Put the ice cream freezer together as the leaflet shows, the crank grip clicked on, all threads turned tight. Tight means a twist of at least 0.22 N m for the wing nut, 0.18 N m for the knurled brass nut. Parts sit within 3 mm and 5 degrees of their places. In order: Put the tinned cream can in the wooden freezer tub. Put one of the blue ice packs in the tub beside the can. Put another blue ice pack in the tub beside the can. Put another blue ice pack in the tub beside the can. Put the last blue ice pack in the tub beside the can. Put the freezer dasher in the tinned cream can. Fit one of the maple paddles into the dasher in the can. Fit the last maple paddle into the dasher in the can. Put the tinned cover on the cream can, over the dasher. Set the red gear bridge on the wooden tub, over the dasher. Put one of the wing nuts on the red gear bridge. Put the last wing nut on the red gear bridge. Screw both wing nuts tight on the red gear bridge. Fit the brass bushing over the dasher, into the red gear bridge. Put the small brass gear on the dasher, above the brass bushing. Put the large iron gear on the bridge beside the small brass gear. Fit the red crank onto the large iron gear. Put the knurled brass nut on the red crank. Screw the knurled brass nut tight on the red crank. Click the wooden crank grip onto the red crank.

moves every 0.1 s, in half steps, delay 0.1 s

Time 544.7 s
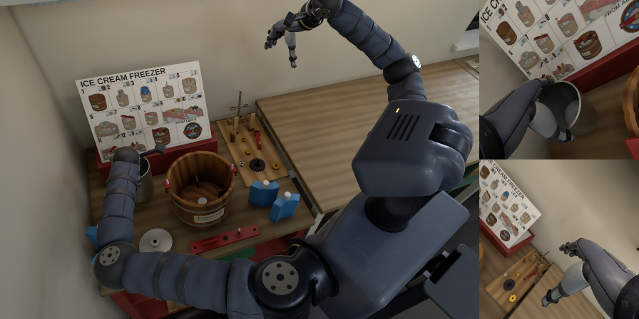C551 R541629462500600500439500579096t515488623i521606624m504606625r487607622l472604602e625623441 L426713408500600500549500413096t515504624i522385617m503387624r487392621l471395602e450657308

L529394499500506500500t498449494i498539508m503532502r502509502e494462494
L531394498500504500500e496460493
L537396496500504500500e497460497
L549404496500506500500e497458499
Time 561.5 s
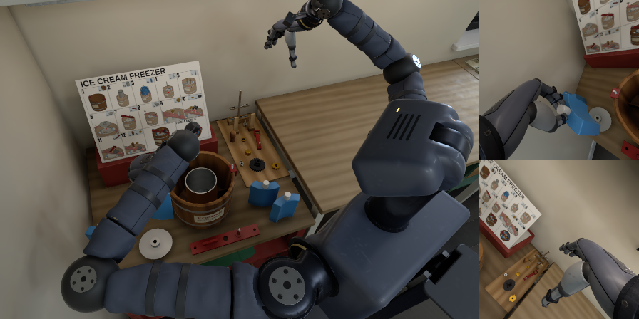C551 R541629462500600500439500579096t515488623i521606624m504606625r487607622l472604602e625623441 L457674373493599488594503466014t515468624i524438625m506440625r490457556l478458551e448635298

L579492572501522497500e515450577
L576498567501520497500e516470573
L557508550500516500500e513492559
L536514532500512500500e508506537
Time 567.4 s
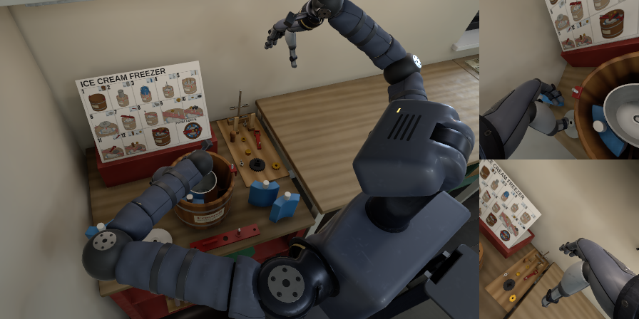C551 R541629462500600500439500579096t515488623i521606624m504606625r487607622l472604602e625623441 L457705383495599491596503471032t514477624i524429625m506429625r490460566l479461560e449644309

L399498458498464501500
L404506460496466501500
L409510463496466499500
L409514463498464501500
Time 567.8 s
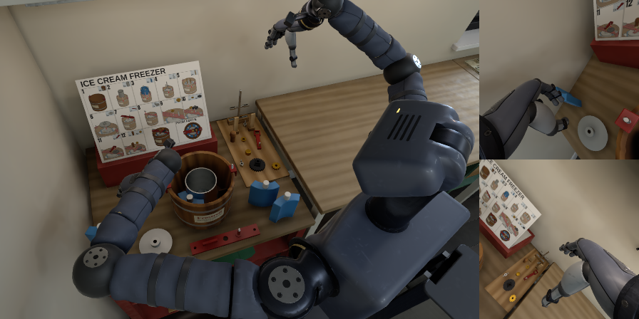C551 R541629462500600500439500579096t515488623i521606624m504606625r487607622l472604602e625623441 L436705374498599488600502497032t514477624i524429625m506429625r490460566l479461560e448643301

L404516460498462501500
L402518459498460501500e501506502
L404520460498464501500e501502508
L428526469498474501500
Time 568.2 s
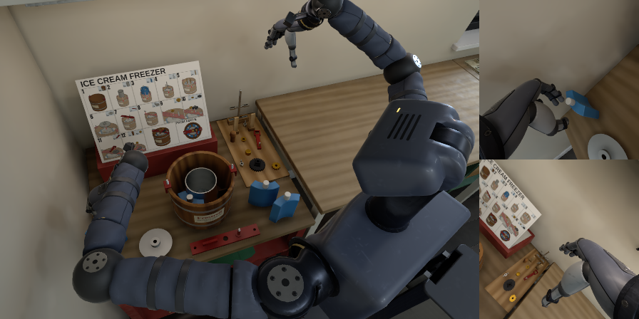C551 R541629462500600500439500579096t515488623i521606624m504606625r487607622l472604602e625622441 L415709366502599487597502525032t514477624i524429625m506429625r490460566l479461560e448645299

L456528481498484501500
L481518494501492502500
hold
hold
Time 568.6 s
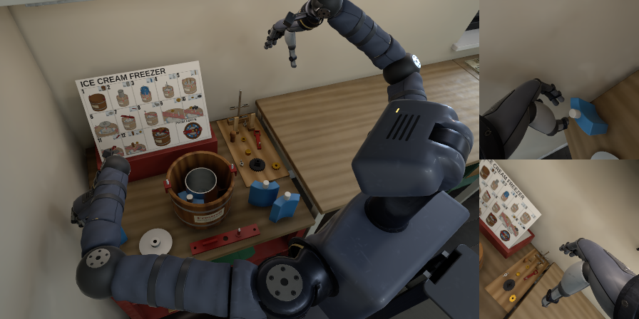C551 R541629462500600500439500579096t515488623i521606624m504606625r487607622l472604602e625623441 L406714362503599486593502536032t514477624i524429625m506429625r490460566l479461560e448647301

hold
L502516499
L504534499
L504542501497500499500
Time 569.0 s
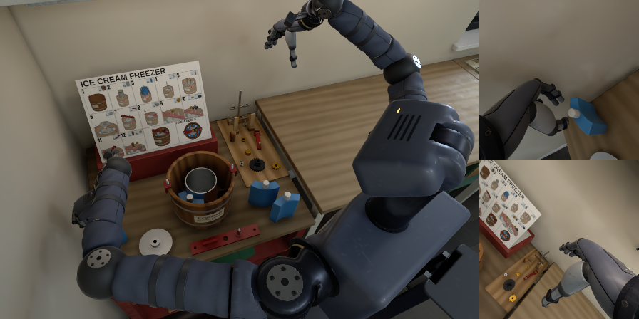C551 R541629462500600500439500579096t515488623i521606624m504606625r487607622l472604602e625623441 L407717362503599487593502535032t514477624i524429625m506429625r490460566l479461560e448649301

L503540501
L502536499
L500530500
L500518500
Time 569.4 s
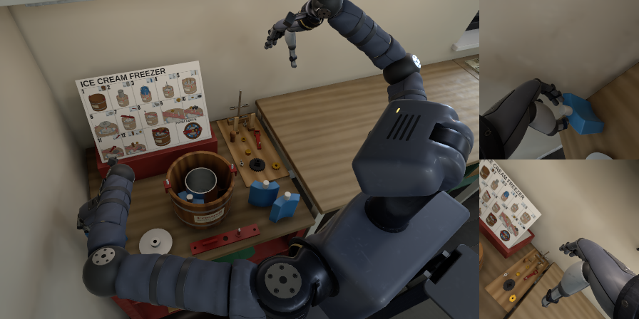C551 R541629462500600500439500579096t515488623i521606624m504606625r487607622l472604602e625623441 L407724362503599485593502536032t514477624i524429625m506429625r490460566l479461560e449651303

hold
hold
Lt501496500i500503500m500504500
Li500504500m500505500
L499500498t500496500i500504500m500505500
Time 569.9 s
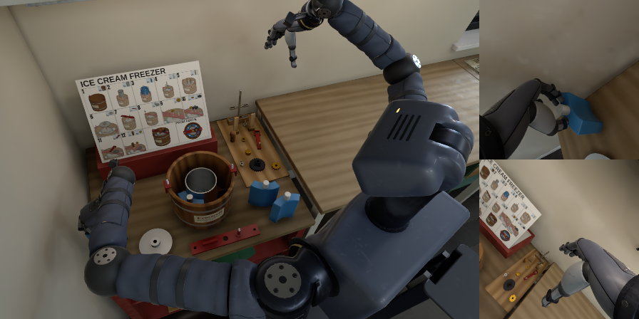C551 R541629462500600500439500579096t515488623i521606624m504606625r487607622l472604602e625623441 L407726362503599485593502536031t515476624i524430625m506430625r490460566l479461560e449653304

Lt500497500i500504500m500505500
Lt500497500i500504500m500505500
Lt500497500i500504500m500505500
Lt500496500i500504500m500505500
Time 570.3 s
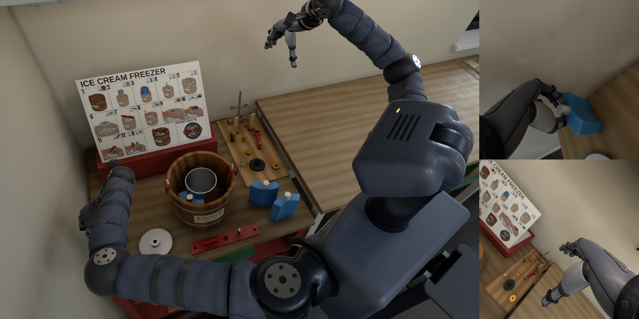C551 R541629462500600500439500579096t515488623i521606624m504606625r487607622l472604602e625623441 L407726362503599486593502536020t515471624i524435625m506437625r490460566l479461560e449653303

Li500504500m500505500
Lt500499500i500501500m500502499
Lt501493498i499503499m500503498r500500499l500499499
Lt501487496i499506498m500506497r500500497l500500497
Lt501485495i499507498m499507497l501500497
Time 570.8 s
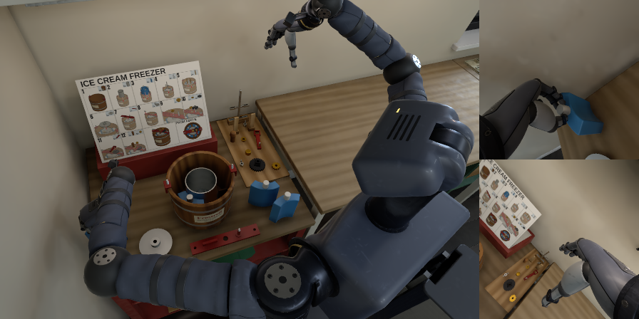C551 R541629462500600500439500579096t515488623i521606624m504606625r487607622l472604602e625623441 L407726362503599486593502536015t515469624i524438625m506440625r490460565l479461559e449653303

Lt501485496i499508498m499508497r500500497l501500497
Lr500500497l501499497
L500500500
Lt502485495m500506497r500500497l500500498
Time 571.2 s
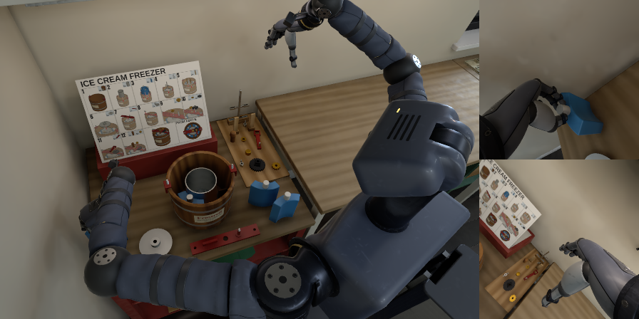C551 R541629462500600500439500579096t515488623i521606624m504606625r487607622l472604602e625623441 L407726362503599486593502536013t515469624i524439625m506442625r490460561l479460555e449653303

Lr500500497l500500498
hold
hold
Li498508497r500499498l500499499
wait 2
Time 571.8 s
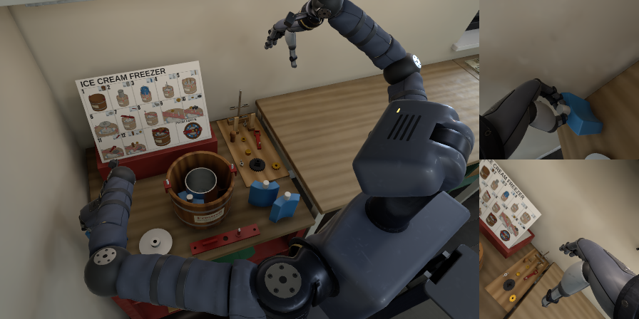C551 R541629462500600500439500579096t515488623i521606624m504606625r487607622l472604602e625623441 L407726362503599486593502536013t515469624i524439625m506442625r491459557l479459552e449653303

Lr499499499l500499499
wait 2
L501480502m500505498r500498499
L503460503500504500500
L512448511501516502500e495470485
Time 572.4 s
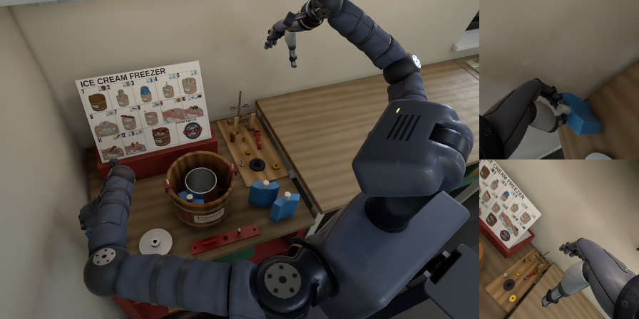C551 R541630463500600500439500579096t515488623i521606624m504606625r487607622l472604602e625623441 L407722362503599485594502534013t515469624i524438625m506442625r490457556l478458551e449651303

L521444518501530502500
L527444523500538500500
L527448523499538498500
L527450523502536499500
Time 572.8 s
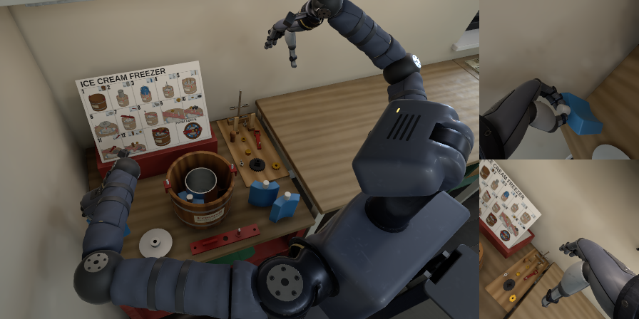C551 R541629462500600500439500579096t515488623i521606624m504606625r487607622l472604602e625622441 L412713366500599485599502513013t515468624i524438625m506442625r490457556l478458551e448646299

L527450523502536499500t500485495
L527450523500538500500
L527450523500538500500
L527450523500538500500e501476483
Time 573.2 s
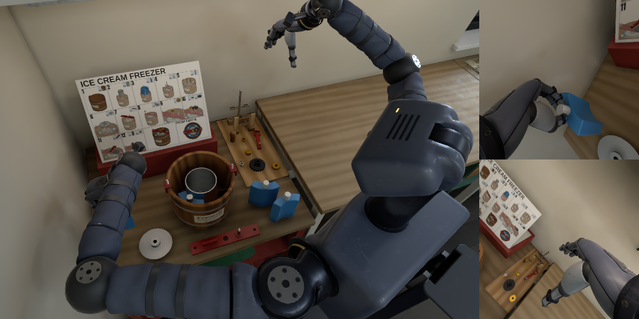C551 R541629462500600500439500579096t515488623i521606624m504606625r487607622l472604602e625623441 L418701372495599486598502482013t515468624i524438625m506441625r490457556l478458551e448642293

L527450523500536500500
L527450523500536500500
L527450523501538497500
L526452521501538497500
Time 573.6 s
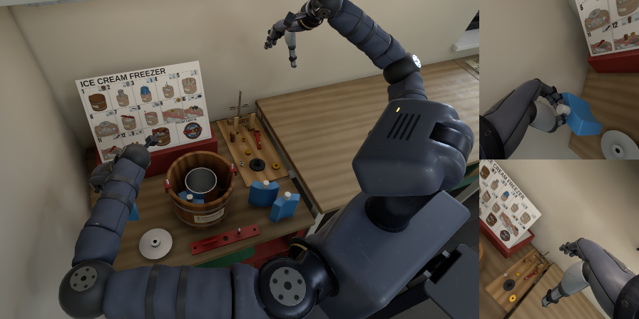C551 R541629462500600500439500579096t515488623i521606624m504606625r487607622l472604602e625622441 L422692376492599487591502459013t515468624i524438625m506441625r490457556l478458551e448638291

L526450521500536500500
L528450520500536500500
L529450522502538499500
L527454523500538500500e502482493
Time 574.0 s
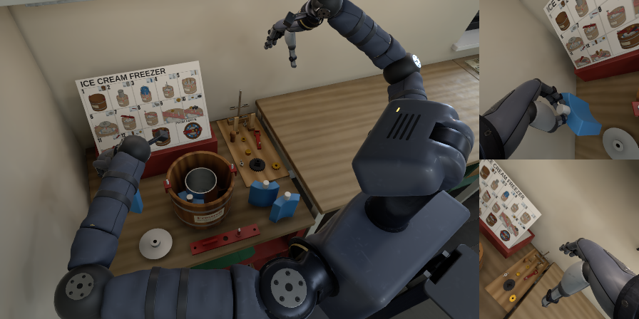C551 R541629462500600500439500579096t515488623i521606624m504606625r487607622l472604602e625622441 L428682381489599490576502435013t515468624i524438625m506441625r490457556l478458551e448636288

L527456523500538500500e502482499
L530458526500536500500e501486504
L530464526502536499500e501488504
L532468527501538497500
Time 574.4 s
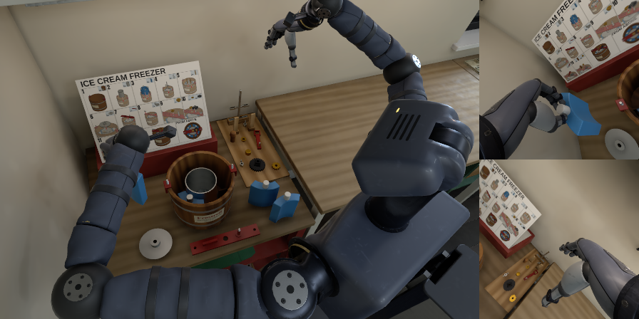C551 R541629462500600500439500579096t515488623i521606624m504606625r487607622l472604602e625623441 L434674386487599493555502417013t515468624i524438625m506441625r490457556l478458551e448632288

L535472528499538498500
L538476531500536500500
L539482533502536499500
L539486533502538499500
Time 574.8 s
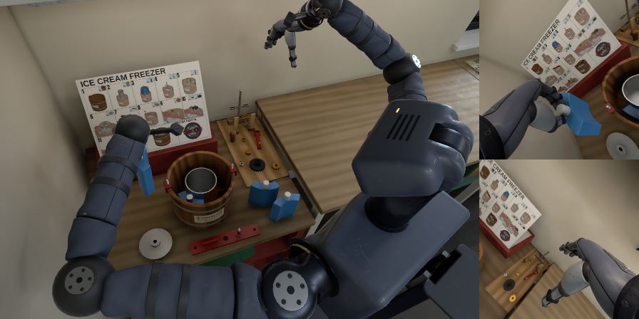C551 R541629462500600500439500579096t515488623i521606624m504606625r487607622l472604602e625623441 L442668394486599498527502404013t515468624i524438625m506441625r490457556l478458551e448631292

L541490535500538500500
L541492535500536500500
L541496535500536500500
L539500533500538500500
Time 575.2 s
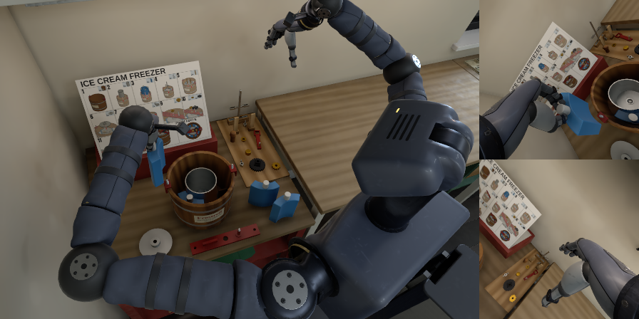C551 R541629462500600500439500579096t515488623i521606624m504606625r487607622l472604602e625623441 L450667401486599501503502400013t515468624i524438625m506441625r490457556l478458551e448631296

L536500530500538500500
L532502527501534497500e503502527
L532504525501532497500
L537512530500532500500
